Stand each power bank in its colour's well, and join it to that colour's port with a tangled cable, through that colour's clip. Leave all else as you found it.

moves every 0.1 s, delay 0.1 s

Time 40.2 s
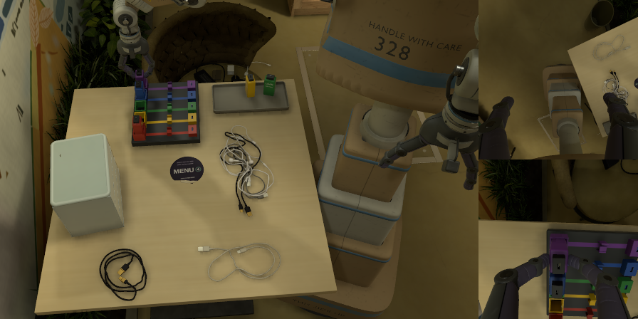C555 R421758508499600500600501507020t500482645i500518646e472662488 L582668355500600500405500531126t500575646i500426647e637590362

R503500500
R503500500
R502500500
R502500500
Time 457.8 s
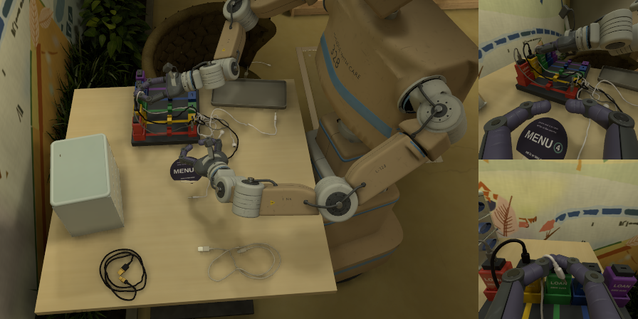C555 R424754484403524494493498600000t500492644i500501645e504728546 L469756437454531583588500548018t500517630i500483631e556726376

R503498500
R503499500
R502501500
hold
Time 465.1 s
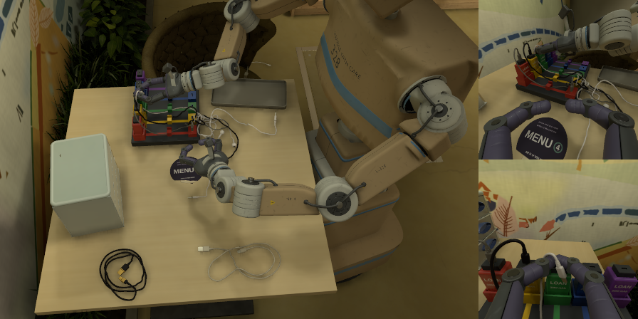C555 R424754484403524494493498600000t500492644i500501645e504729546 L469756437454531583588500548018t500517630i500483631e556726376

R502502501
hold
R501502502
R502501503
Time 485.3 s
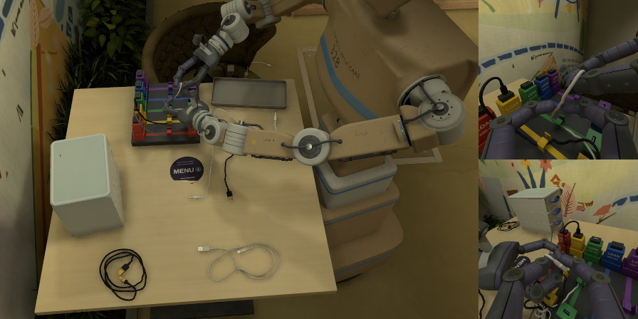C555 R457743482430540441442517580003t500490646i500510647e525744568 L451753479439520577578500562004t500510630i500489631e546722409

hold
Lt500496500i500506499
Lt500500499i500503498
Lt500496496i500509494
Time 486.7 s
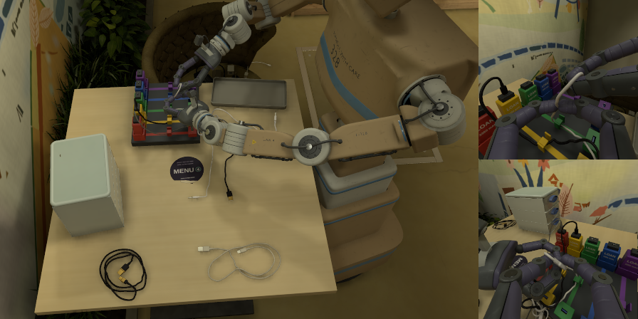C555 R457742482427541445444511582011t500485646i500513647e525744567 L451753479439520577578500562000t500508630i500493631e546722409

R504497499509505506500e503509485
R504496499509505506500
R504496499508504506500
R505495497507504505500e481477514 L503498500
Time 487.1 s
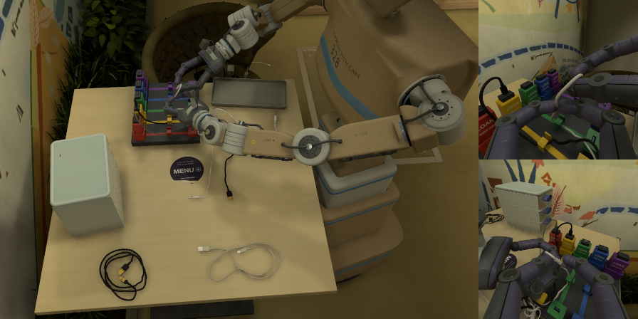C555 R458742482420541456450495586012t500485646i500514647e526747562 L451753479439520577578500562000t500508630i500493631e546722409

R506495495506503505500e464456517
R505497496505502504500e458443512 L503498499
R501501505505504503500e467446508
R501502507e486471504
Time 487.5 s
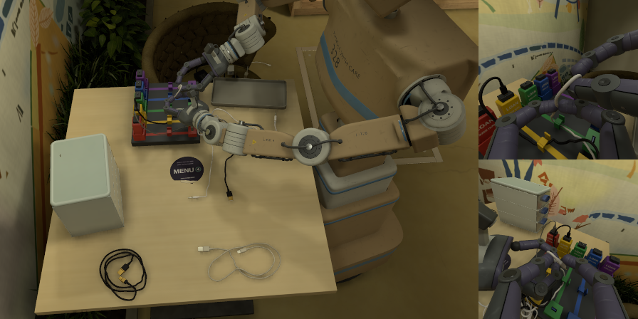C555 R459741481416540463454484587012t500485646i500514647e513730568 L451753479439520577578500562000t500508630i500493631e546722409

Re498496500
Re502505498
Re502505498
Re501503499
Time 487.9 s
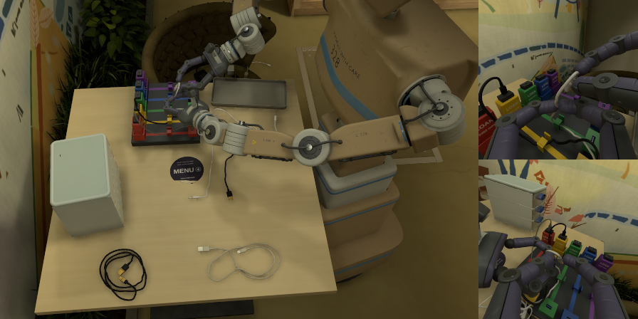C555 R459741483415540465456482588012t500485646i500514647e508722570 L451753480439520577579500562000t500508630i500493631e547722409

R501499499e501502499
Re501501499
Re500500500
Re500500500
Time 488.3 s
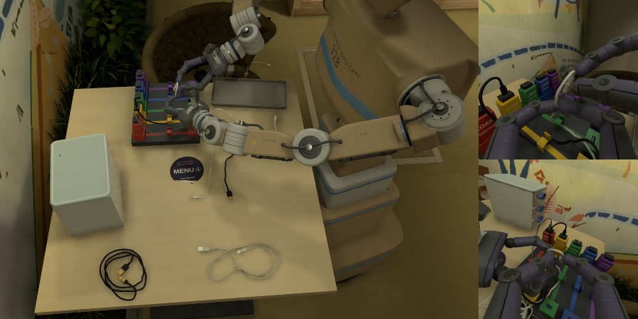C555 R459741482415540465456482588012t500485646i500514647e509723570 L451753480439520577578500562000t500508630i500493631e547722409

Re500501500
Re500501499
Re500500499
Re500500500
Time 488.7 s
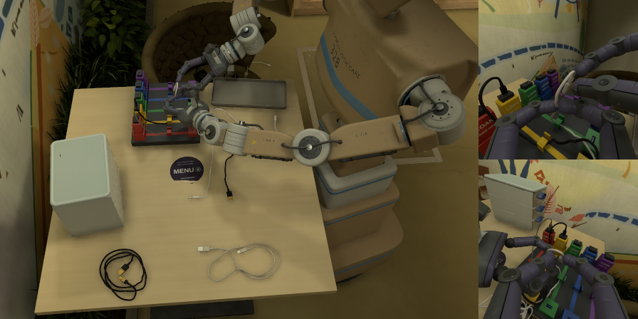C555 R459741482415540465456482588012t500485646i500514647e509723570 L451753480439520577578500562000t500508630i500493631e547722409

Re500500500
Re500500500
Re500500500
Re500500500
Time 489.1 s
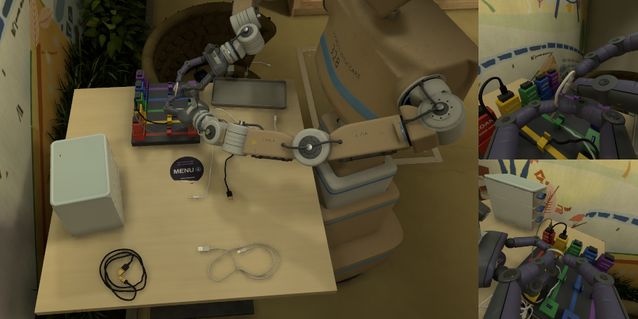C555 R459741482415540465456483588012t500485646i500514647e509723570 L451753480439520577578500562000t500508630i500493631e547722409

Re500500500
Re500500499
Re500501499
Re500501500
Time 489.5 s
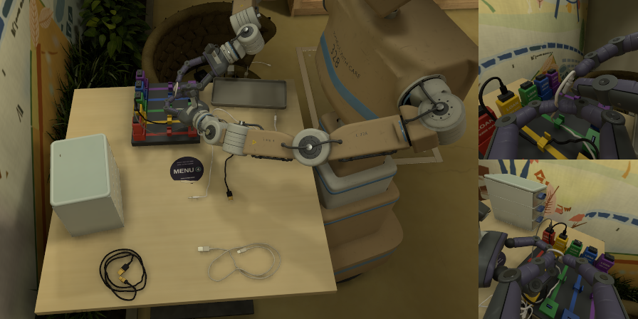C555 R459741482415540465456482588012t500485646i500514647e509723570 L451753480439520577578500562000t500508630i500493631e547722409

Re500500500
Re500500500
Re500500500
hold
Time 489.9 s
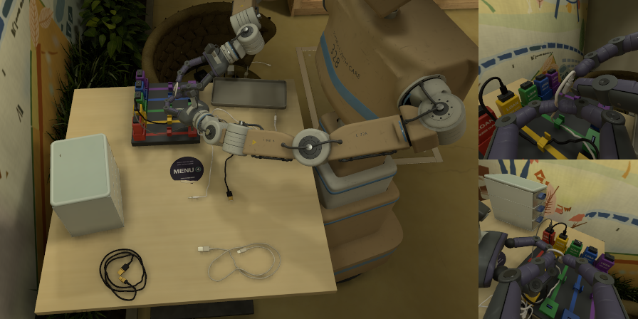C555 R459741482415540465456482588012t500485646i500514647e509723570 L451753480439520577578500562000t500508630i500493631e547722409

hold
hold
hold
hold
Le499498499
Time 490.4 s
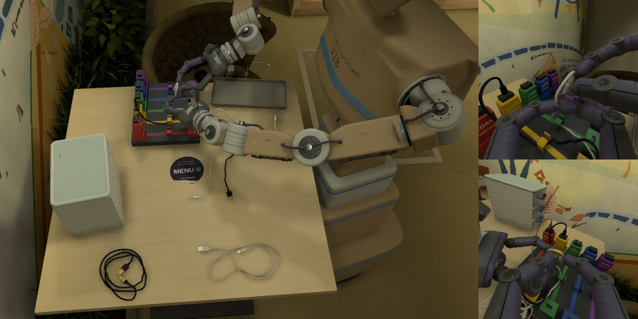C555 R459741482415540465456482588012t500485646i500514647e509723570 L451753480439520577578500562000t500508630i500493631e547722409

hold
R502499498500501500500t500498500i500502500 L503498499501500500500e498496499
R501499497498502500500 L503498499502500499500e498496501
R500499497496504500500t500499500e484469495 L502497499502500497500e498496503
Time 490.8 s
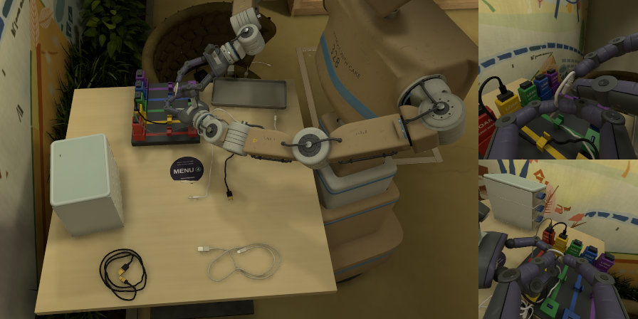C555 R459742482415540466457483588014t500484646i500515647e508723569 L451753480439519577579499562000t500508630i500493631e546721407

R500501499495506500500e481460489 L502498500503500495500
R500502501494507500500e480455481 L503498499503500495500
R500502500494507500500e482458472 L503497499503500495500
R500503501494508500500e487465466 L503498499503500495500
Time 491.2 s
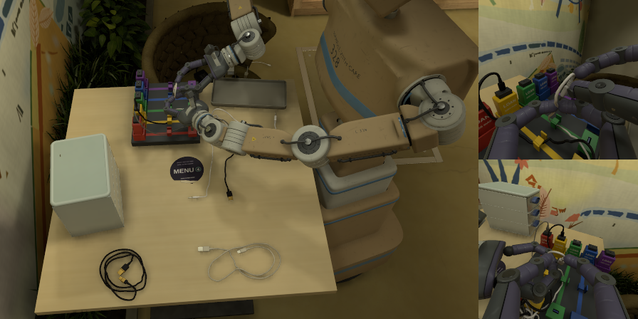C555 R458742482412537470465491593016t500484646i500516647e500705564 L451753479441520578578491562000t500508630i500493631e546720408

R500503501494508500500e490472461 L503497500503500496500
R500502501495508500500e493479457 L503498500502500497500
R501502501495508500500e496485458
R500501500494508500500e498492464
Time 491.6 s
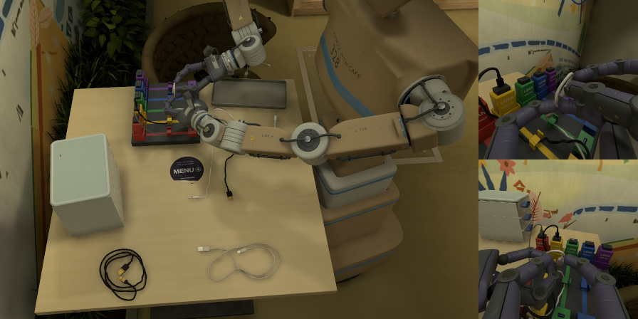C555 R457743482409534476474498597016t500484646i500516647e494690547 L451753480442521579578485561000t500508630i500493631e545719409

R499501499494508500500
R499501499495507500500e501507486
R499502499497505500500
R499502499498503500500
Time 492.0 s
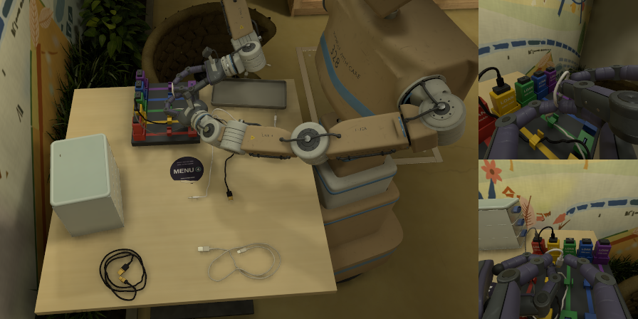C555 R455744482407532484485507599016t500484646i500516647e494687535 L451753480442521579578484561000t500508630i500493631e545719410

R499503500
R499503500
R500502500500500501500
R501501500
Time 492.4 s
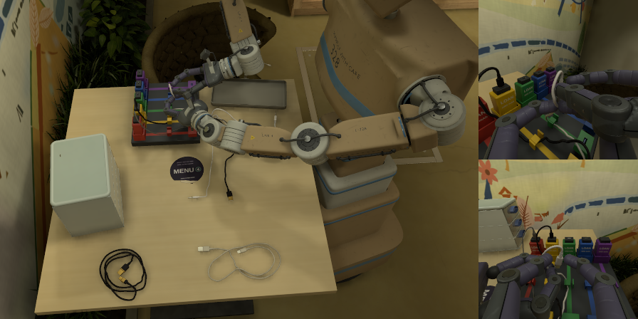C555 R454745482406532485487509599016t500484646i500516647e494690535 L451753480442521579578485561000t500508630i500493631e545719410

hold
hold
hold
hold
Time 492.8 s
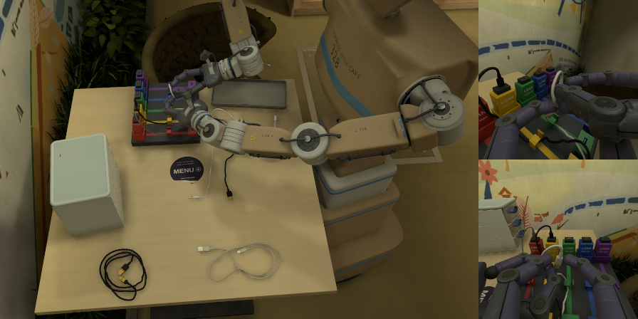C555 R453746482406531485487508599016t500484646i500516647e494690534 L451753480442521579578485561000t500508630i500493631e545719409

hold
R503499500
hold
hold
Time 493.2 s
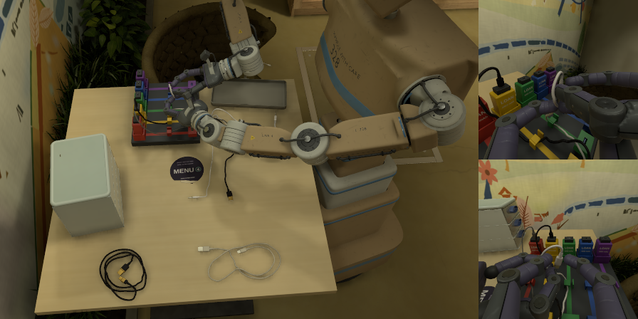C555 R454746482406531485487508599016t500484646i500516647e494690534 L451753480442521579578485561000t500508630i500493631e545719409

hold
hold
hold
R503500500498500496500t500501500i500499500
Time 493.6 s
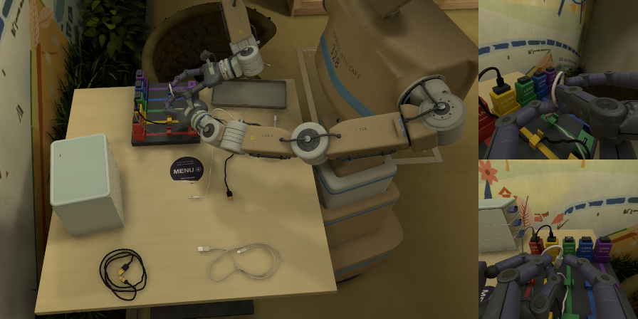C555 R454746482406531485487508599016t500484646i500516647e494690534 L451753480442521579578485561000t500508630i500493631e545719410

R503501500496499492500t500504499i500494498e500533534
R501500500494498490500t500501500i500498500
R499499500494498491500
R498499501494499492500i500502501
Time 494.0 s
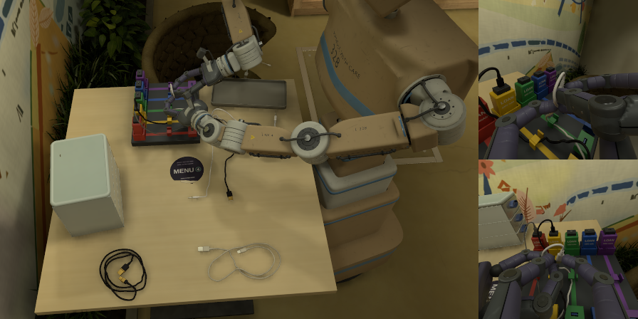C555 R454747481411542481487517598010t500486646i500513646e495702545 L451753480442521579578485561000t500508630i500493631e545719410

R497499502495499493500
R496500503
R497501503
R500500499500500501500
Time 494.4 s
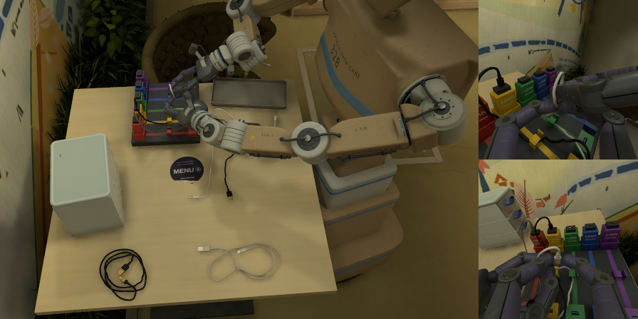C555 R452748483416549478488523597012t500485646i500514647e506730552 L451753480442521579578485561000t500508630i500493631e545719410

hold
hold
hold
hold
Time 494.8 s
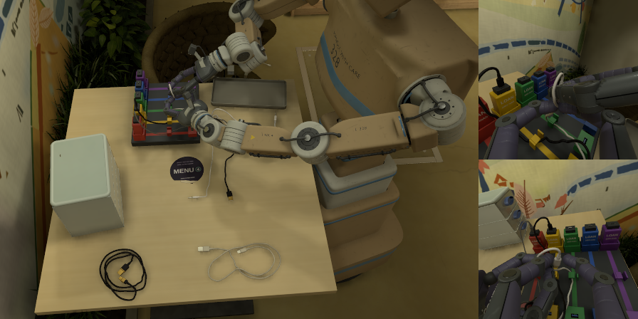C555 R451748483415548478488523597012t500485646i500514647e508734551 L451753480442521579578485561000t500508630i500493631e545719410

hold
R504497498
hold
R504497498
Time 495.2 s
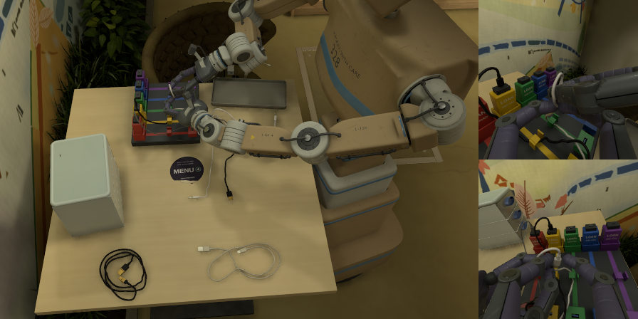C555 R451748482415548478488523597012t500485646i500514647e508733551 L451753480442521579578485561000t500508630i500493631e545719410

hold
hold
hold
Rt500505500i500495500
hold
